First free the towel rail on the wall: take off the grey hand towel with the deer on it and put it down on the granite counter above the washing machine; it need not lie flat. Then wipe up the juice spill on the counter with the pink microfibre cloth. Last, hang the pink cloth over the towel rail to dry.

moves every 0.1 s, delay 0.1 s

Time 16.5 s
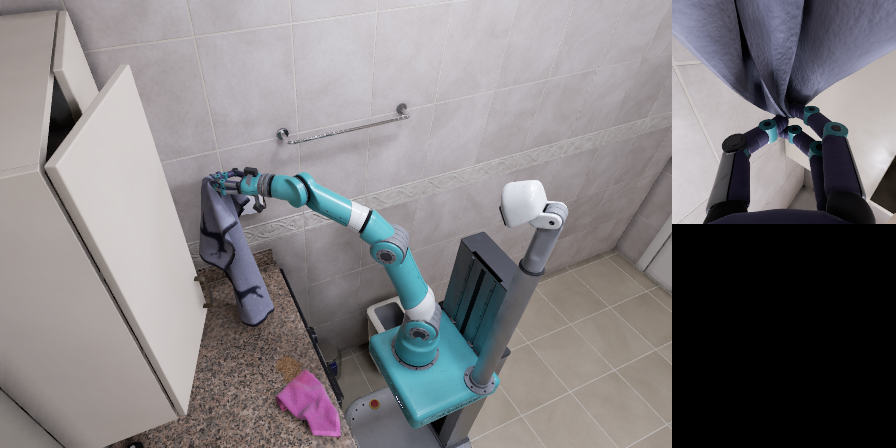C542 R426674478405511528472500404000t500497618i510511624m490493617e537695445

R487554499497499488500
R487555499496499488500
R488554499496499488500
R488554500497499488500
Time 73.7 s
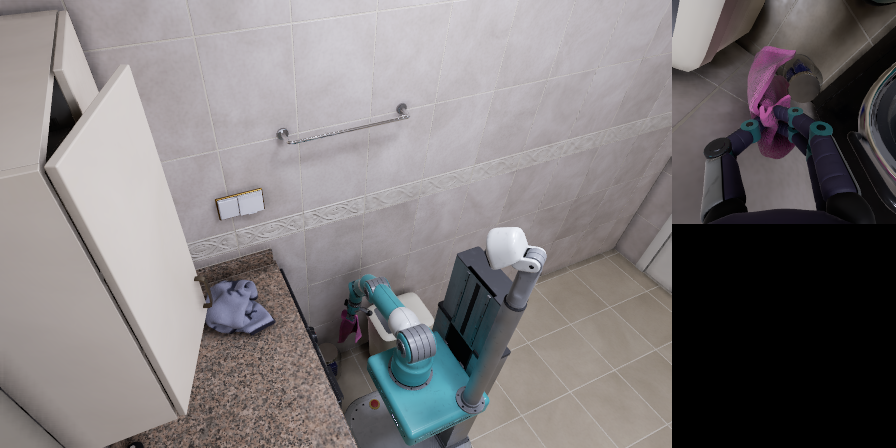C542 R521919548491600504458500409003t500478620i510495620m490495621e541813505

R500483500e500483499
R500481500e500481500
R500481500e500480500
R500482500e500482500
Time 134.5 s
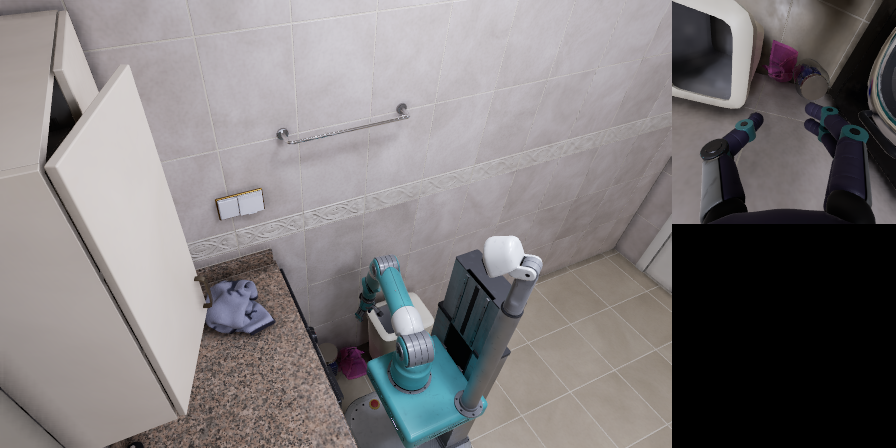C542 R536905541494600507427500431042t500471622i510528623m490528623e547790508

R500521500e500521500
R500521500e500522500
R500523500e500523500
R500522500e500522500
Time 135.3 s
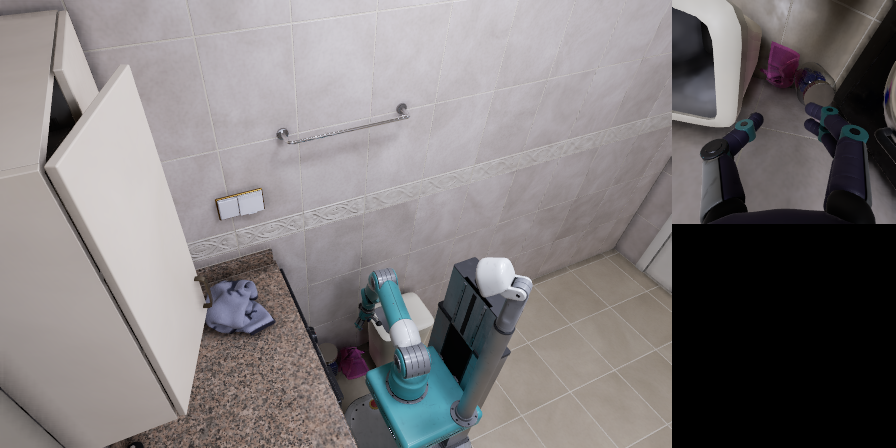C542 R536923541494600507427500431042t500471622i510528623m490528623e547808508

R500522500e500522500
R500522500e500522500
R500522500e500522500
R500521500e500521500
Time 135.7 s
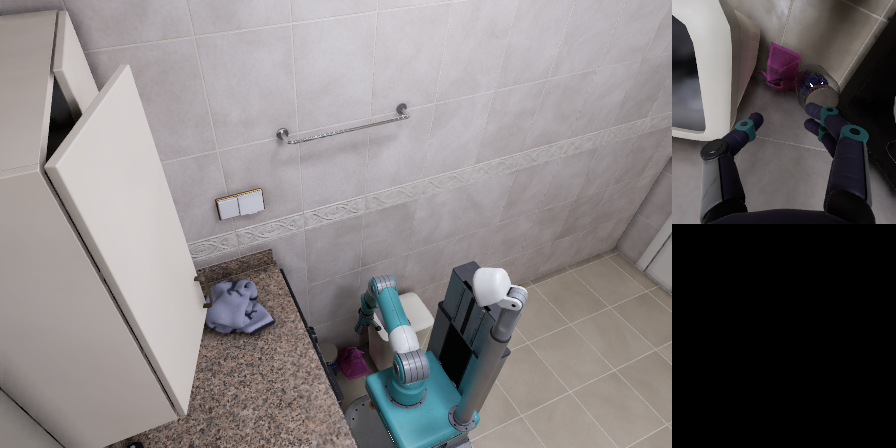C542 R536931541494600507427500431042t500471622i510528623m490528623e547815508

R500519500e500520500
R500521500e500521500
R500522500e500522500
R500522500e500522500
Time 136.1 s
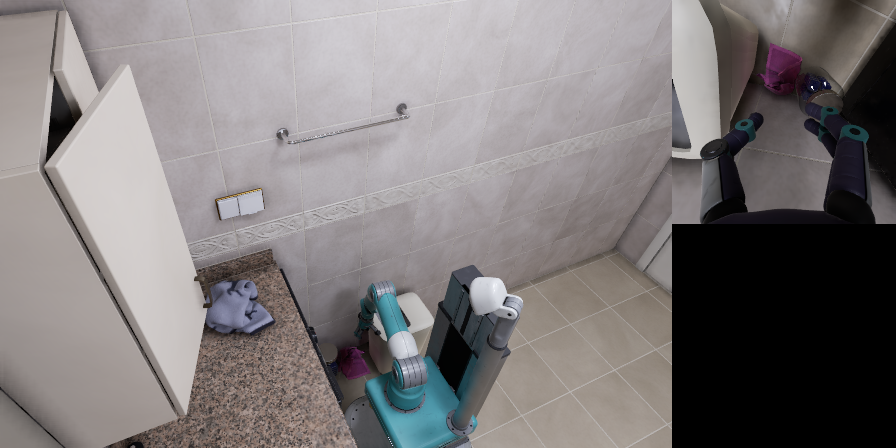C542 R536941541494600507427500431042t500471622i510528623m490528623e547826508

R500521500e500522500
R500522500e500523500
R500524500e500524500
R500524500e500524500
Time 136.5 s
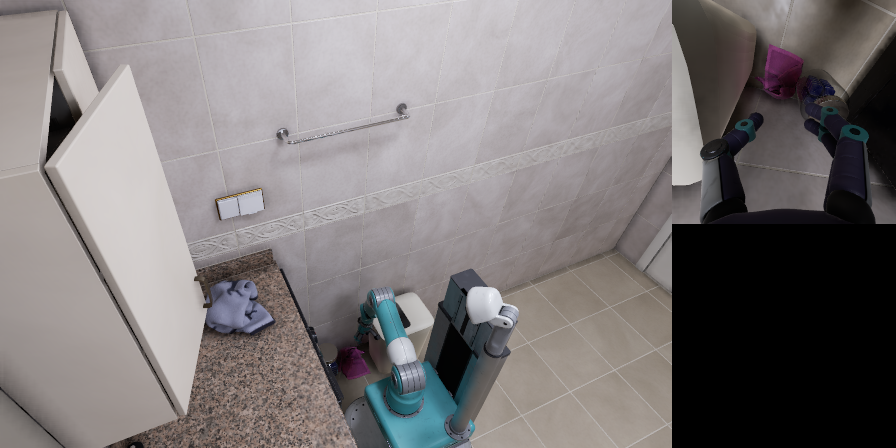C542 R536949541494600507427500431042t500471622i510528623m490528623e547833508

R499523500e500523500
R500521500e500521500
R500519500e500519500
R500515500e500516499
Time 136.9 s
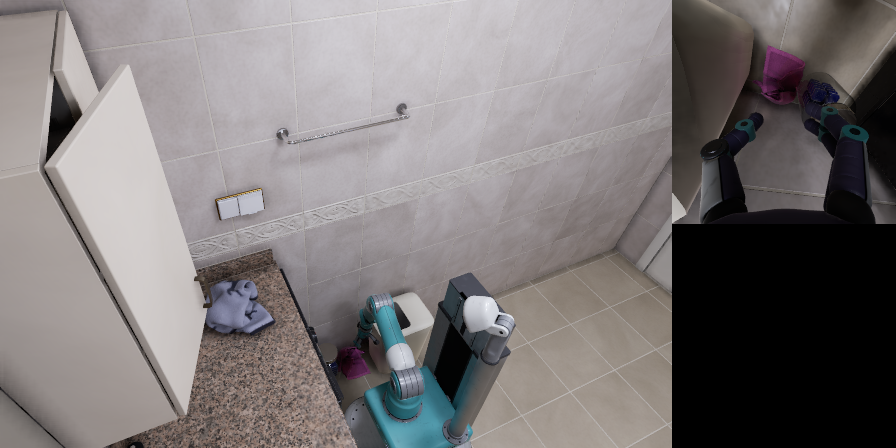C542 R536959541494600507427500431042t500471622i510528623m490528623e547844508

R500512500e500513499
R500508500
R500505500e500505500
hold
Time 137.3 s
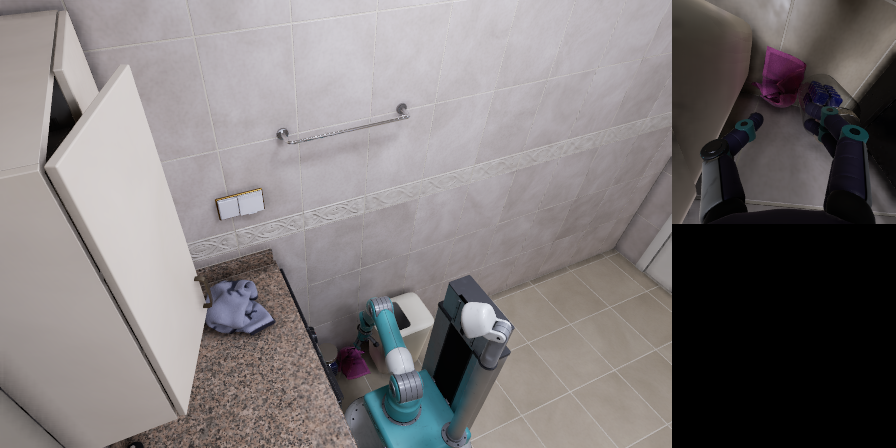C542 R535962541494600507427500431042t500471622i510528623m490528623e547848508

hold
hold
hold
R500501500
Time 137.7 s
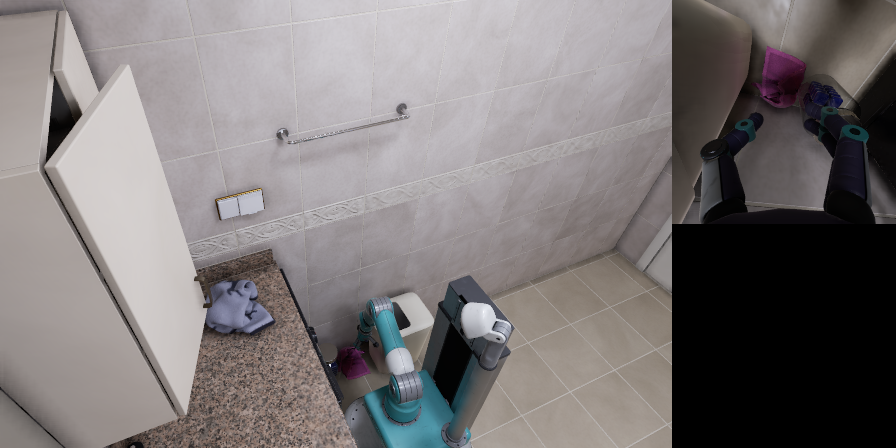C542 R535963541494600507427500431042t500471622i510528623m490528623e547848508

R500505500e500505500
R500512500e500512500
R500518500e500518500
R500523500e500523500
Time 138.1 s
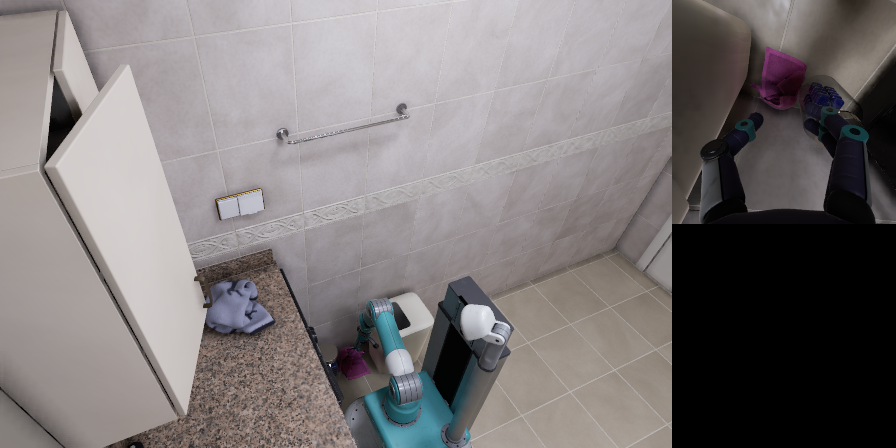C542 R535966541494600507427500431042t500471622i510528623m490528623e547850508

R500528500e500527501
R500526500e500525501
R500520500e500520500
R500519500e500520500
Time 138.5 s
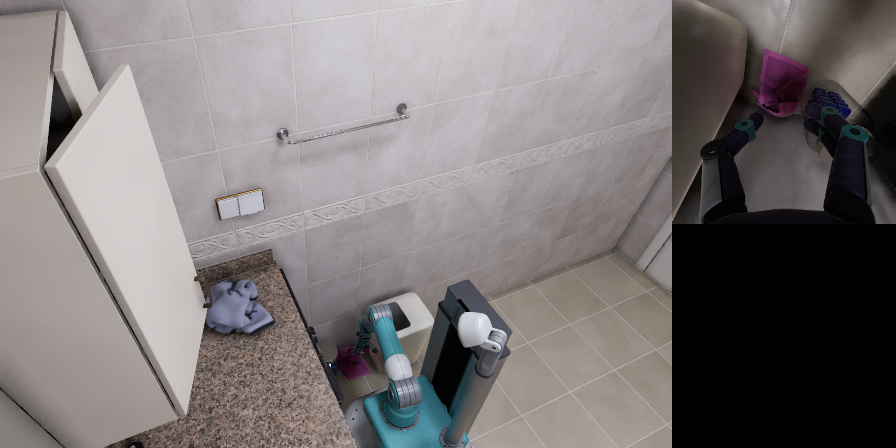C542 R535977541494600507427500431042t500471622i510528623m490528623e547862508

R500521500e500522500
R500522500e500523500
R500524500e500524500
R500523500e500523500
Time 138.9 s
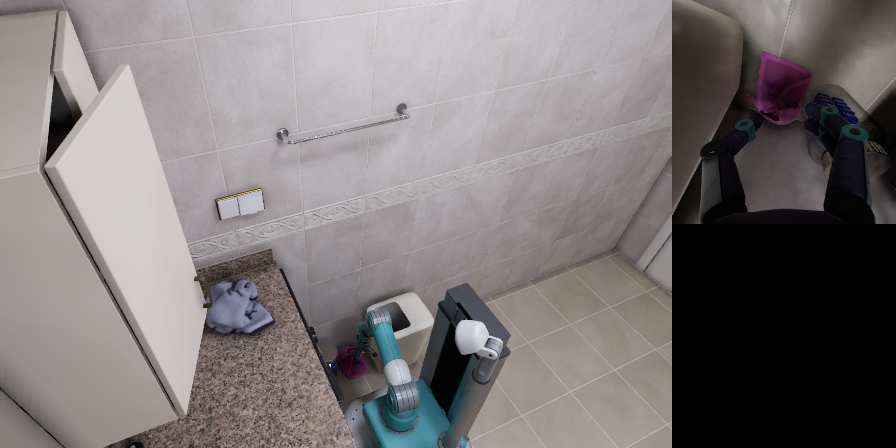C542 R536985541494600507427500431042t500471622i510528623m490528623e547869508

R500522500e500522500
R500522500e500522500
R500523500e500523500
R500522500e500523500
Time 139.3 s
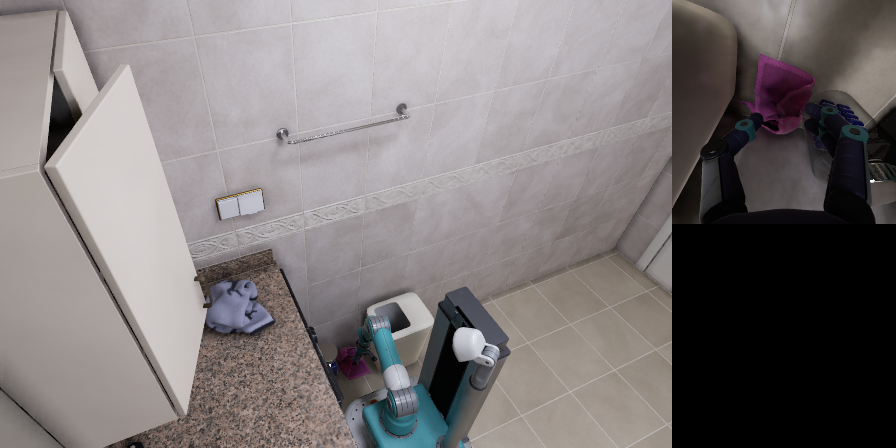C542 R535995541494600507427500431042t500471622i510528623m490528623e547878508

R500522500e500522500
R500520500e500520500
R500516500e500516499
R500509500e500510499
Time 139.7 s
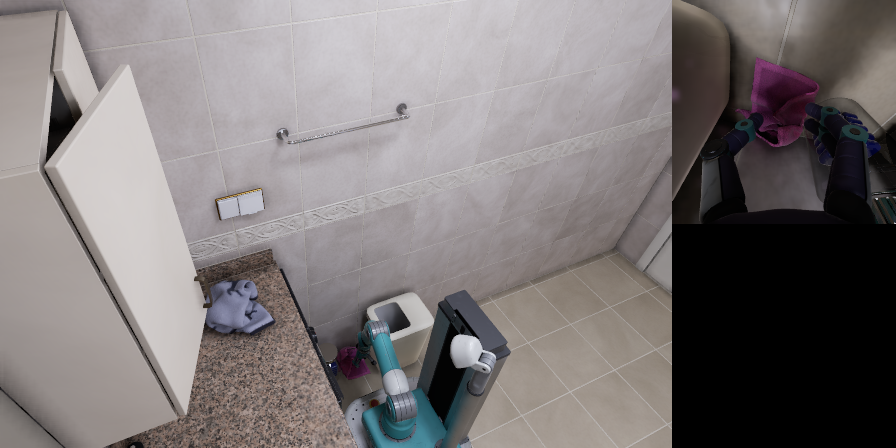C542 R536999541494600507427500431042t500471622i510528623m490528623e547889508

hold
hold
hold
hold
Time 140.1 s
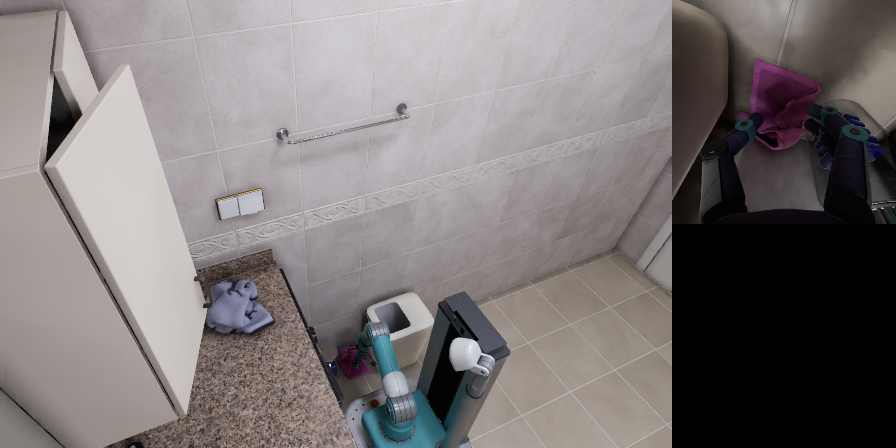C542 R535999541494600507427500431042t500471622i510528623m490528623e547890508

hold
R502509502500498500500t500502500i500499500m500499500
R505520504500496499500t500509498i500493499m500494499
R507530507499494499500t500504500i500497500m500497500
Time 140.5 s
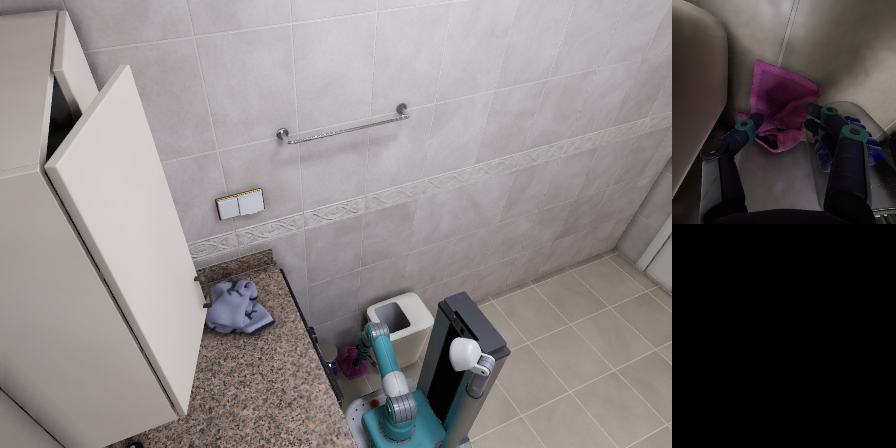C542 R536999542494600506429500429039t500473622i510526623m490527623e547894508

R508535508499493499500t500511498i500491499m500491499
R508535507500494500500t500497501i500502501m500501501
R506530505500496500500t500496501
R503524504500497500500
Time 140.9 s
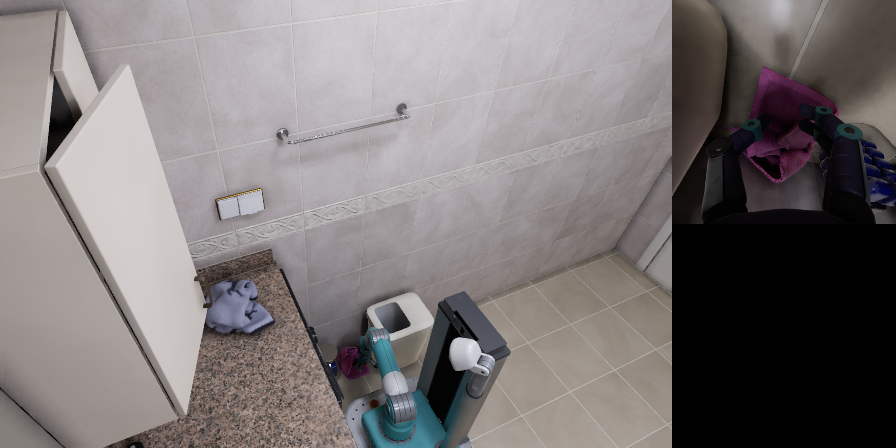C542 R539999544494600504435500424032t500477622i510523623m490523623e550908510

R501520503
R501517502
R500517501m500501500
R500516501
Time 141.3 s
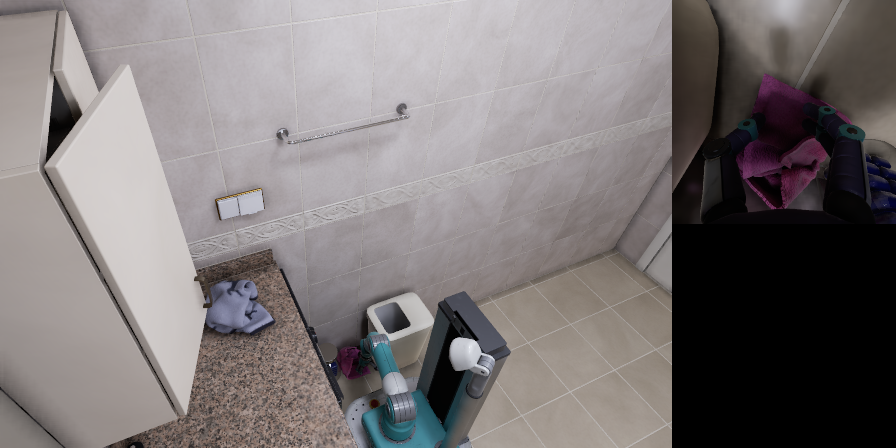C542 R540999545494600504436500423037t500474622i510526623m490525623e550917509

R499514501500499499500
R500509501
hold
Rt500504500i500496500m500496500
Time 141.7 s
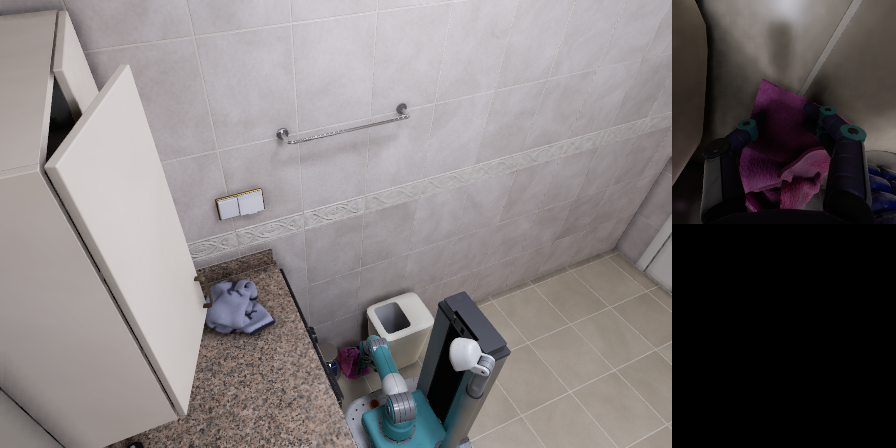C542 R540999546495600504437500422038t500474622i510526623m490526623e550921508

Rt500505500i500495500m500495500
hold
Rt500505500m500495500
Rt500505500i500499500m500495500
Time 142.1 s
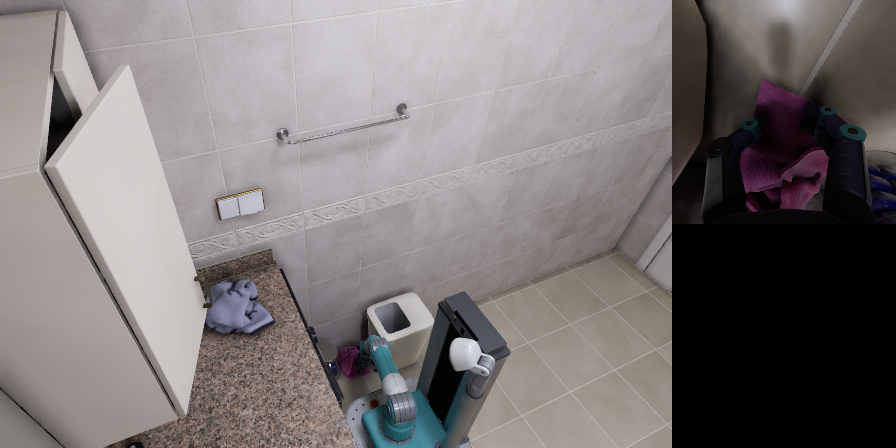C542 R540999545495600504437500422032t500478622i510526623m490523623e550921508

Rt500505500m500495500
Rt500505500m500494500
Rt500505500i500500501m500494500
Rt500506500m500494500
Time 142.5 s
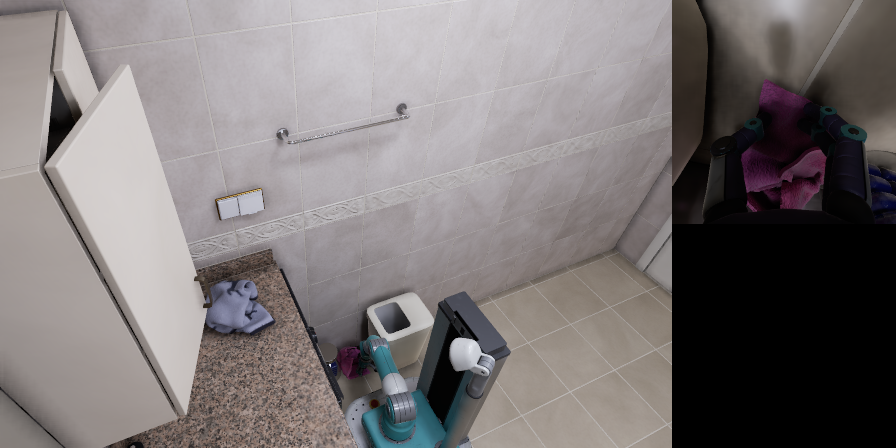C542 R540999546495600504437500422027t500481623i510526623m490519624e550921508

Rm500493499
Rt500506499m500493499
Rt500506499m500493499
Rt500506500m500493500
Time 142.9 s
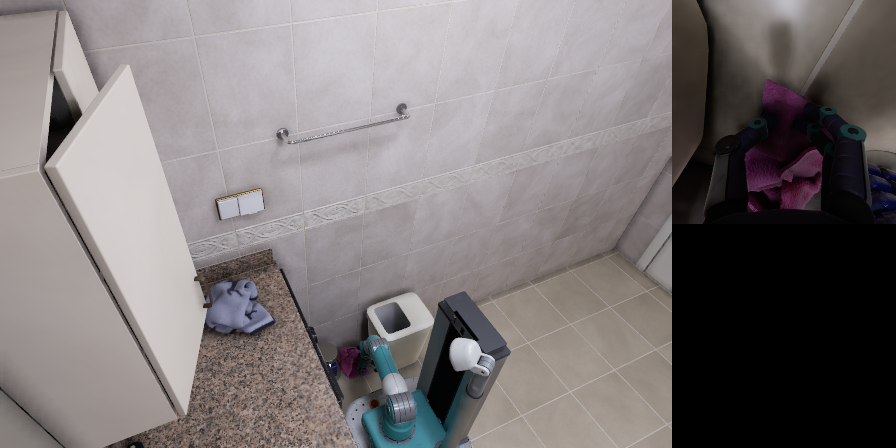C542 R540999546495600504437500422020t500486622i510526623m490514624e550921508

Rt500505500
Rt500505500m500493499
Rt500506500m500497499
Rt500506500
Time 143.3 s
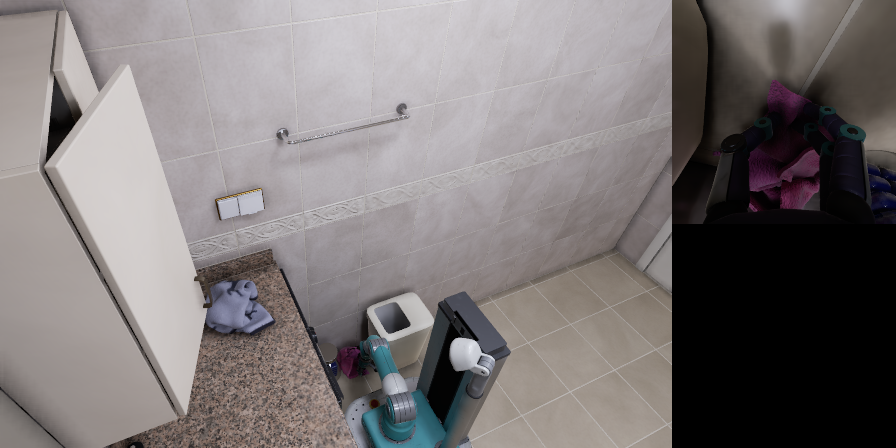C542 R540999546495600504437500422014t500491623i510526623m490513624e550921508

Rt500506500m500497499
Rt500506500
Rt500505499i500499500
Rt500514492i500488497m500486495
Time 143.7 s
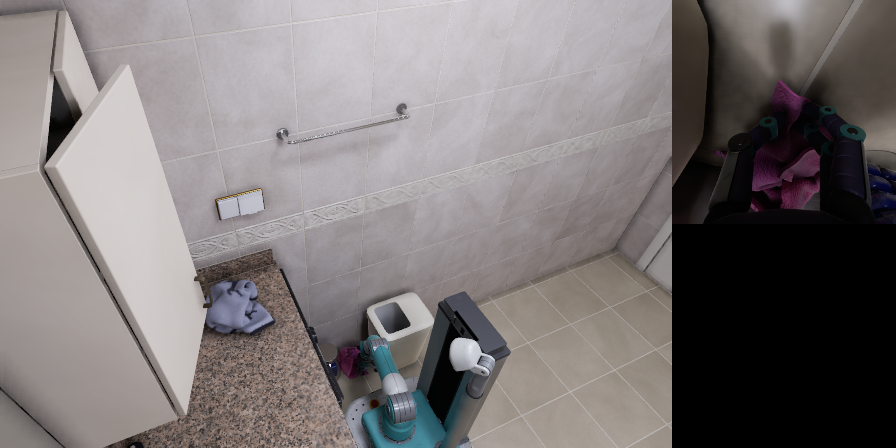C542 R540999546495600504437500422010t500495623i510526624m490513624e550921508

Rt500525482i500477493m500476489
Rt500531473i500470488m500469482
Rt500528476i500477491
Rt500527477m500470483
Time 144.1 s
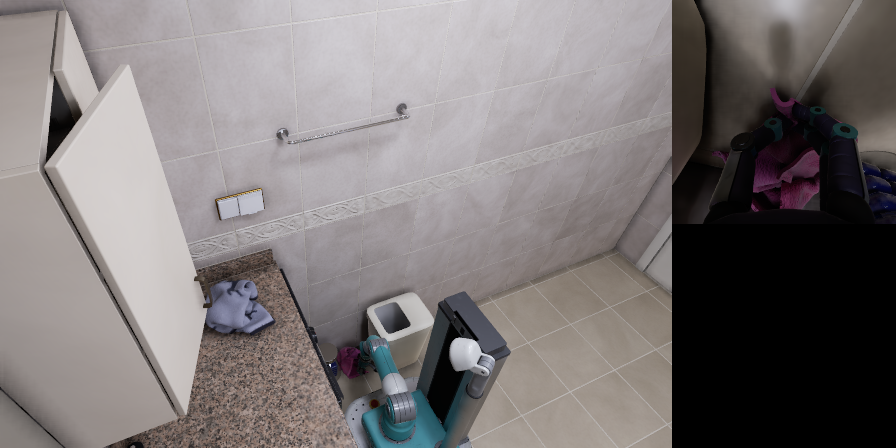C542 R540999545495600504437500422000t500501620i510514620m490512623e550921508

R500501500
hold
hold
R500500500
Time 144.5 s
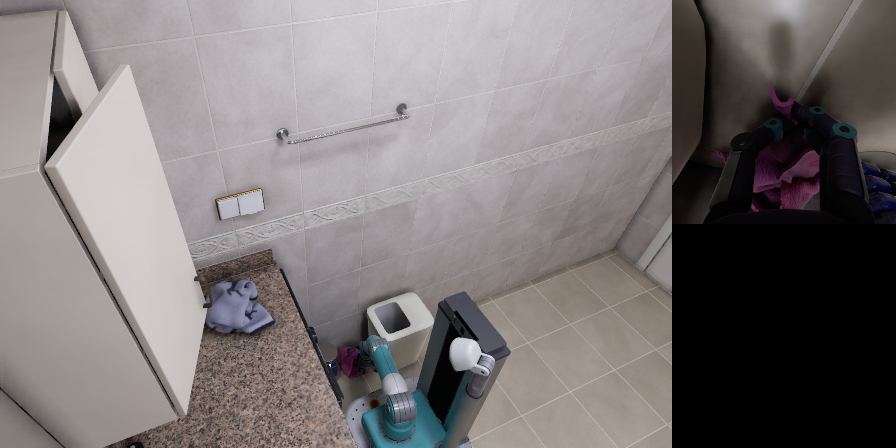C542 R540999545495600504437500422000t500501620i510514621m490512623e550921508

R500497500e500496500
R500493500e500492500
R500488500e500488500
R500485500e500485499
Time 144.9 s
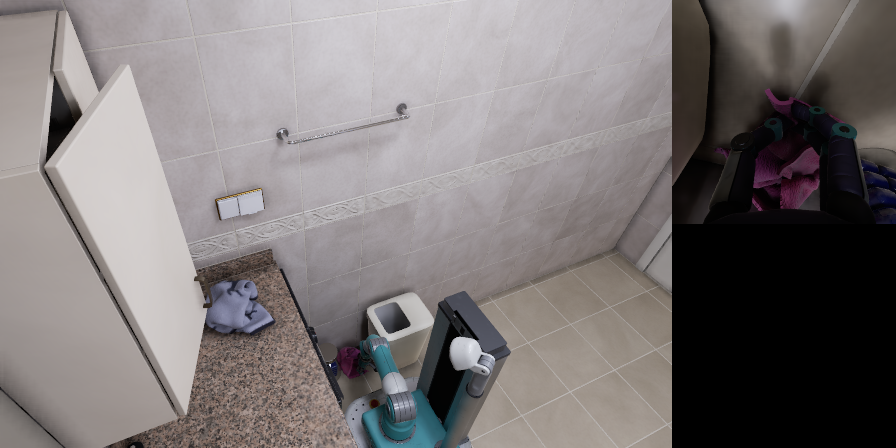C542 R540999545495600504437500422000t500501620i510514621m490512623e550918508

R500482500e500482499
R500479500e500478500
R500476500e500474501
R500476500e500475501
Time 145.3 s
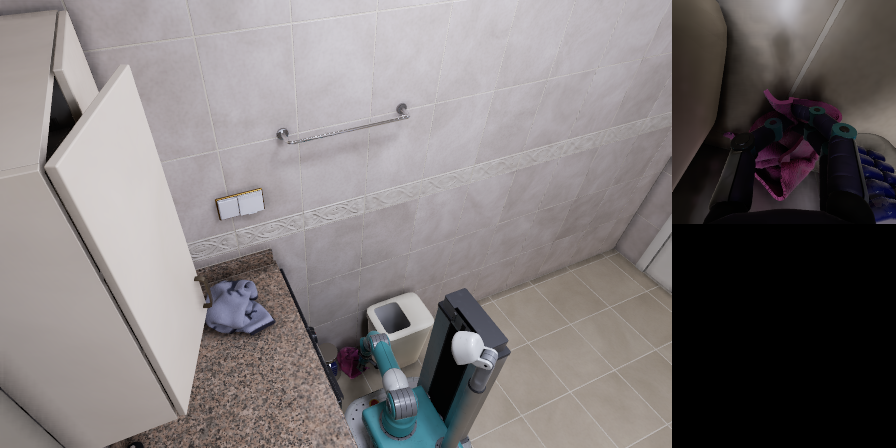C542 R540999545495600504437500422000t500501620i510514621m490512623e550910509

R500478500e500477500
R500480500e501480500
R500482500e501482500
R500483500e501482499
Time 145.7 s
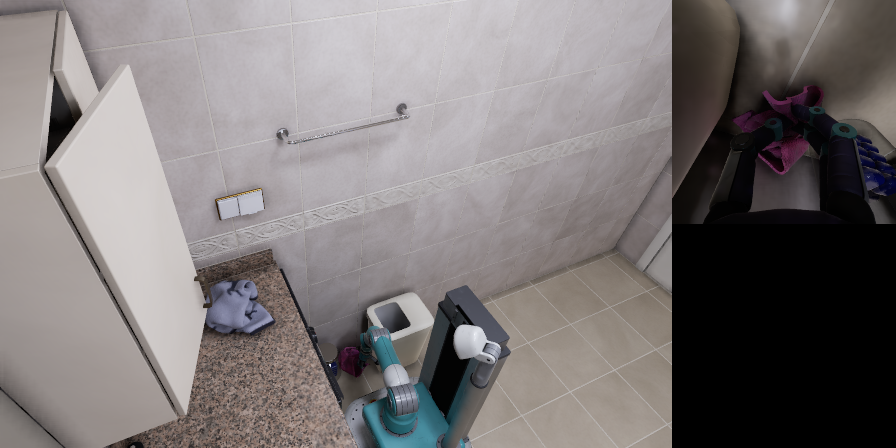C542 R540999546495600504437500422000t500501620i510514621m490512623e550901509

R500481500e500481500
R500481500e501480500
R500483500e500482499
R500481500e500481500
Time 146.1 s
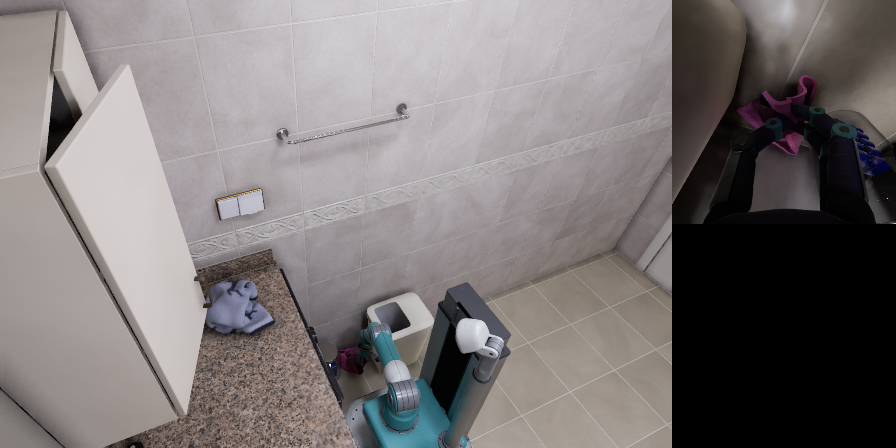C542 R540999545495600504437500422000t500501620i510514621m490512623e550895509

R500480500e501480500
R500480500e501479500
R500482500e501482500
R500481500e500481500
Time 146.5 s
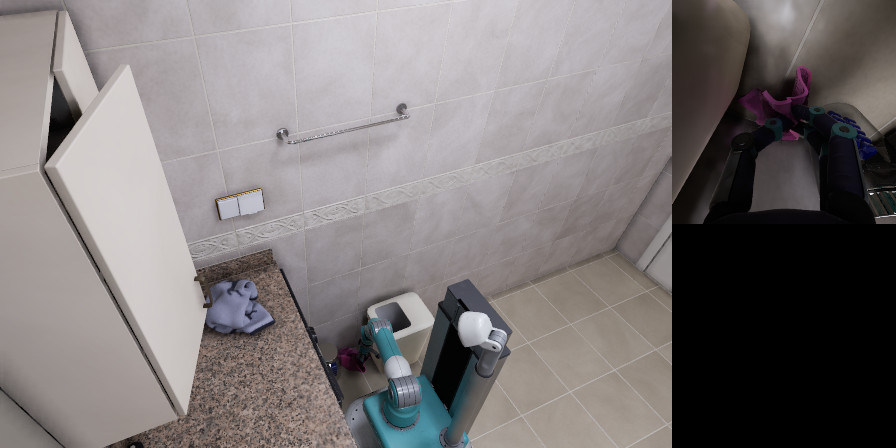C542 R540998545495600504437500422000t500501620i510514621m490512623e550887509

R500482500e500482500
R500483500e500483500
R500484500e501483499
R500482500e500482499
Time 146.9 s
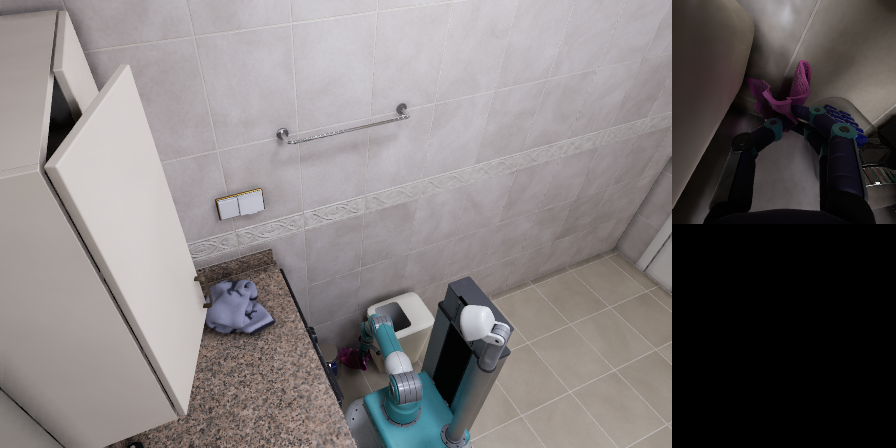C542 R540990545495600504437500422000t500501620i510514621m490512623e550878509

R500478500e500478500
R500477500e500477500
R500478500e500478500
R500480500e500479499
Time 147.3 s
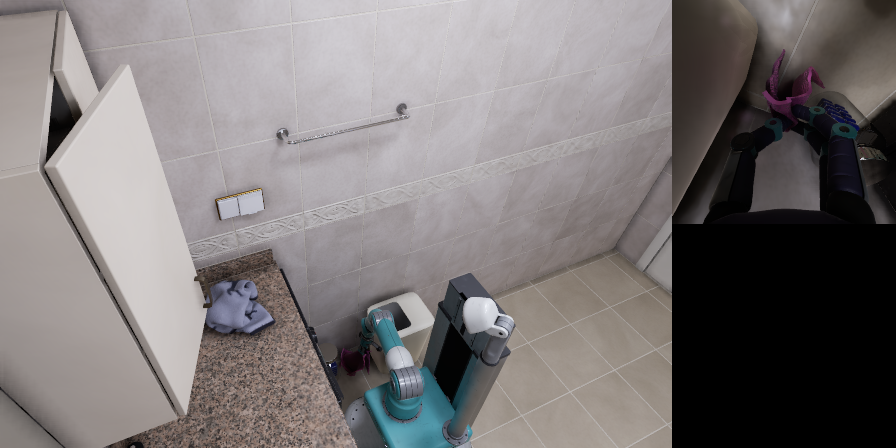C542 R540981545495600504437500422000t500501620i510514621m490512623e550869509

R500480500e501480500
R500479500e500479500
R500479500e500478500
R500481500e500481500
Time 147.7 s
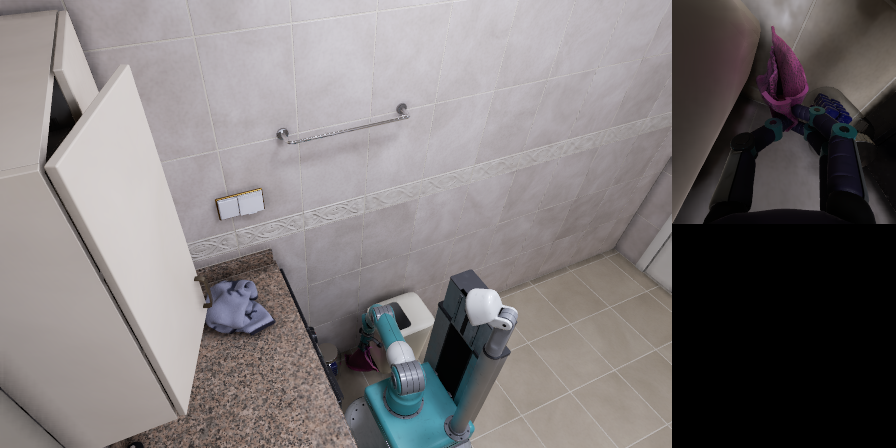C542 R540973545495600504437500422000t500501620i510514621m490512623e550861509

R500482500e501481499
R500479500e500479500
R500478500e500478500
R500478500e500477500
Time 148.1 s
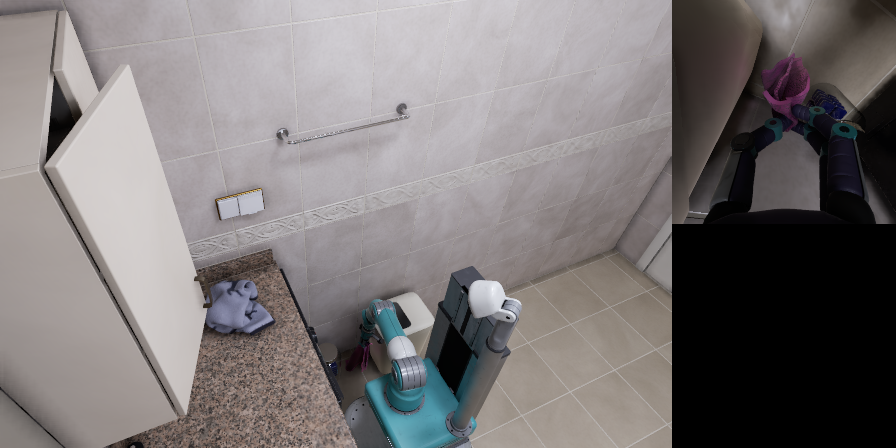C542 R540966545495600504437500422000t500501620i510514621m490512623e550855509

R500480500e500479500
R500482500e500482500
R500483500e500483499
R500480500e500480500
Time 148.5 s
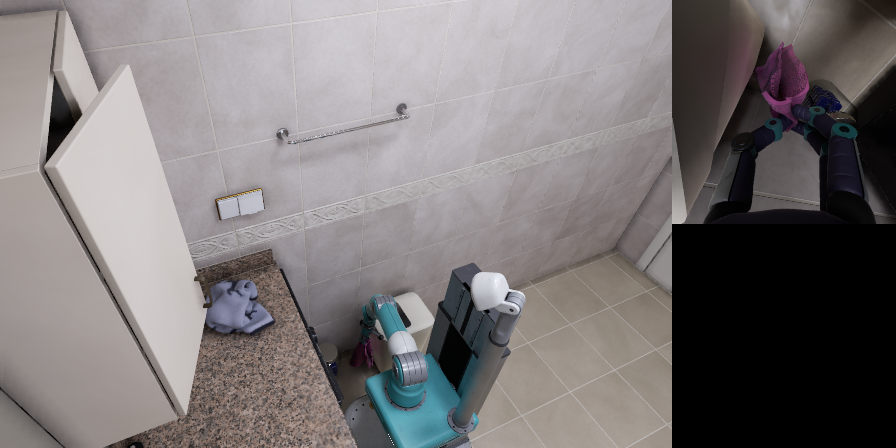C542 R540957545495600504437500422000t500501620i510514621m490512623e550845509

R500480500e500480500
R500481500e500480499
R500479500e500479500
R500480500e501480500
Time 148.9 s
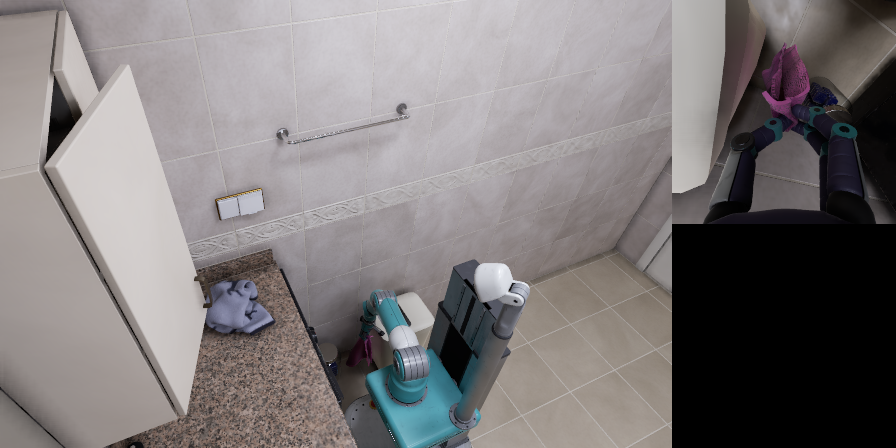C542 R540949545495600504437500422000t500501620i510514621m490512623e550836509

R500480500e500479500
R500482500e500482500
R500481500e500481500
R500481500e500481500
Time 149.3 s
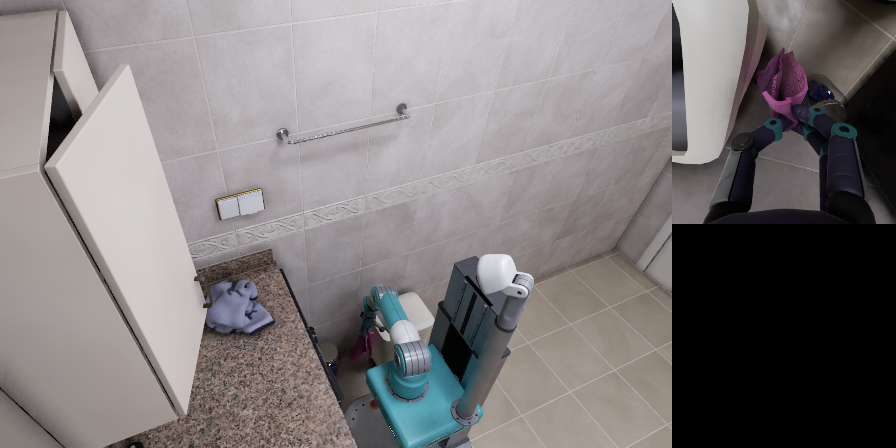C542 R540941545495600504437500422000t500501620i510514621m490512623e550829509

R500482500e500482500
R500485500e500485499
R500488500e501489498
R500492500
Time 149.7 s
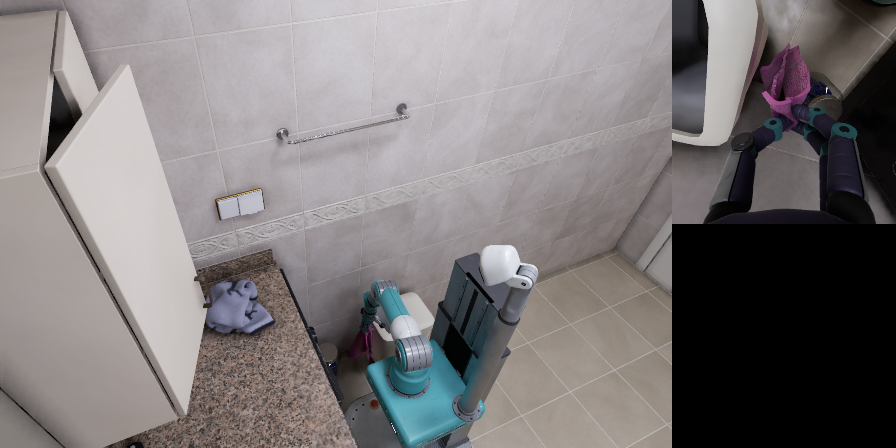C542 R540935545495600504437500422000t500501620i510514621m490512623e550823509

R500496500
hold
hold
hold
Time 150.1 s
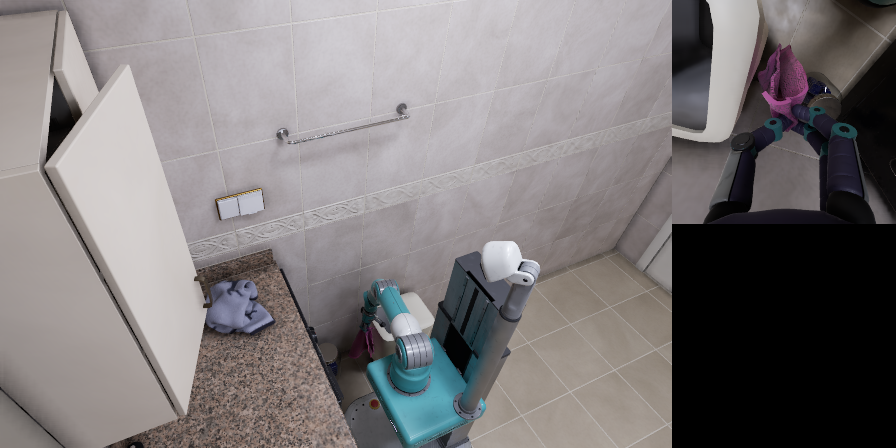C542 R540934545495600504437500422000t500501620i510514621m490512623e550822508

hold
hold
hold
hold
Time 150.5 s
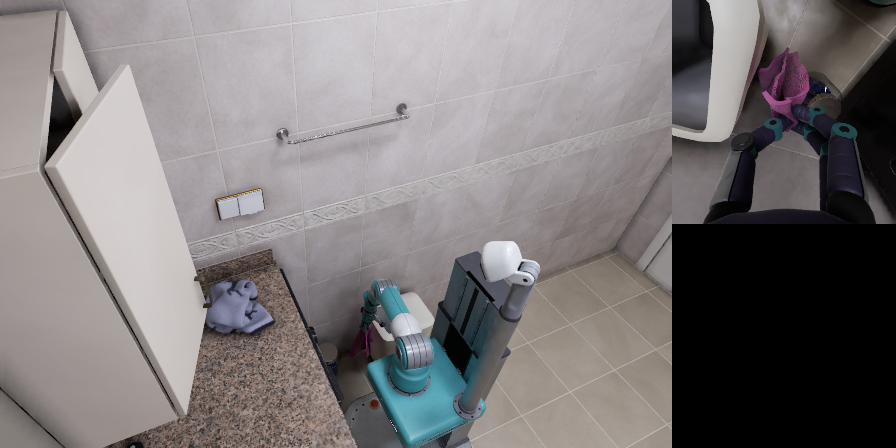C542 R540934545495600504437500422000t500501620i510514621m490512623e550822508

R500499500
R500496500e501495499
R500490500e500490500
R500484500e500483500
